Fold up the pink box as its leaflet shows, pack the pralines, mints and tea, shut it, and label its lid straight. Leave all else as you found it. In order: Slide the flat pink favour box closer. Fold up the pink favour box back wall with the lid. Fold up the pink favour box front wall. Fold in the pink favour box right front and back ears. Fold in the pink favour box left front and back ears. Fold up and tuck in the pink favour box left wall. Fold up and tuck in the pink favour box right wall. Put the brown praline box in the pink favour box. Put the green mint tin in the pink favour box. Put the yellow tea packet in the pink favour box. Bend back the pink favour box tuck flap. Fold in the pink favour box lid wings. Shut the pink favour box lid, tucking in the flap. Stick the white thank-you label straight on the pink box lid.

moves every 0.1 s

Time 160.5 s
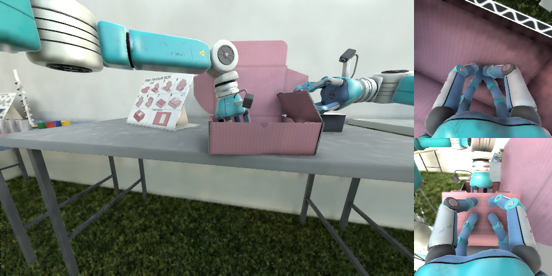C514 R561496341401513504512570570028t500480623i520500623m500521623r480500623e612498268 L521523340527596500455512411001t500507618i506500620m500493620r495500619e440472311 E510514

R510520500499500495500i496500499m500498500r503500499
R506519501499500492500t500509497i486500494m500490495r512500495
R503516501499500489500t500515493i478500488m500481490r521500489
R499511501500500486500t500500501i502500501m500502502r498500502
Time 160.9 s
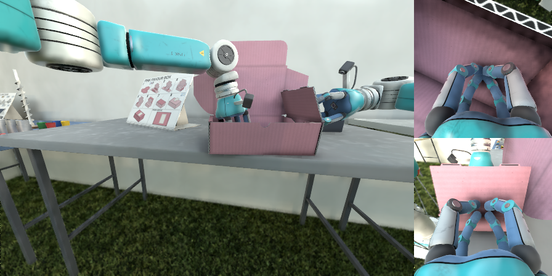C514 R564504341403524504519569570009t500488620i509500619m500510619r491500619e613497268 L521523340527596500455512411001t500507618i506500620m500493620r495500619e440471311 E510514

R498507500500500484500t500494503m500508505r491500505
R498503501499500483500t500491504m500509505r489500505
R498499501499500483500t500493502m500505502
R498498500499500484500t500494502i504500501e504481502
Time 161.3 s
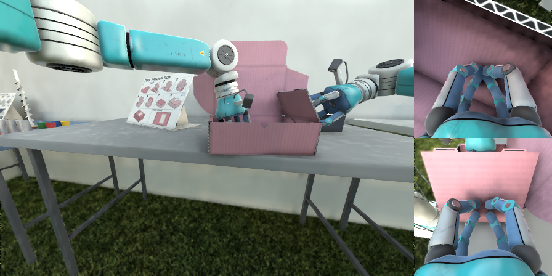C514 R563507341412547503536563569020t500484622i515500622m500517623r483500623e614491268 L521523340527596500455512411001t500507618i506500620m500493620r495500619e440472311 E510514

R497498500499500486500i505500502
R497499501499500487500
R497503501500500488500t500496502i504500502
R496508500500500489500
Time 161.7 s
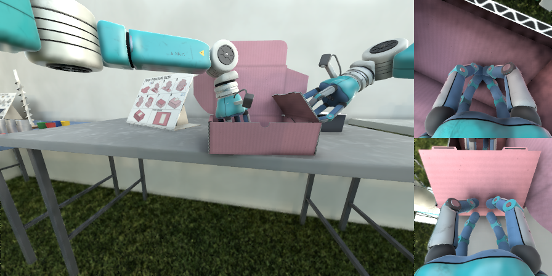C514 R563506342422563503547555569023t500482623i516500623m500518623r482500623e615484270 L521522340527596500455512411001t500507618i506500620m500493620r495500619e440471311 E510514

R496510500499500487500i504500502
R496511501498500484500
R495510501498500484500i503500501
R496510501499500485500t500499501
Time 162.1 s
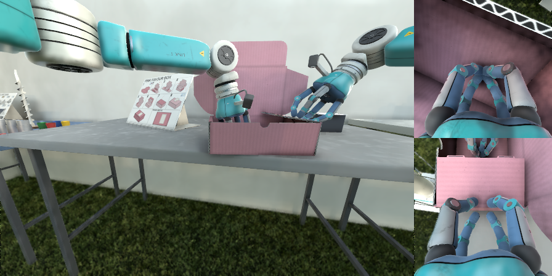C514 R563507342436577503557545569025t500480624i518500623m500518623r482500623e614479271 L521523340527596500455512411001t500507618i506500620m500493620r495500619e440472311 E510514

R498509501499500490500
Rt500501500
Rt500502500
Rt500503499i502500503
R499508501498500498500t500498499i507500503m500504500r496500500
